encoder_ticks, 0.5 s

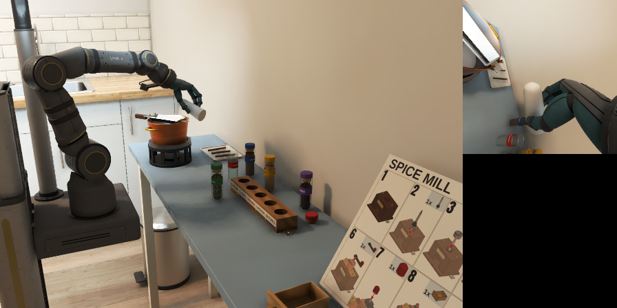R joints -18 -26 7 123 -23 35 7, 413 117 234, 32 -24 -92, 88 43 20, 26, tips 13 18 104, 18 57 105, 3 58 105. Torso joints 463. Base. Camera -19 -1265 547, 36 88 -31, 92 -38 -1
1849,1751,2128,3446,1791,2450,2128,26,13,18,104,18,57,105,3,58,105,463,0,0,2048

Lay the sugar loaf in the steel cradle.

1917,1918,2548,3301,1430,2679,2414,12,13,27,103,18,52,104,3,54,104,463,0,0,2048
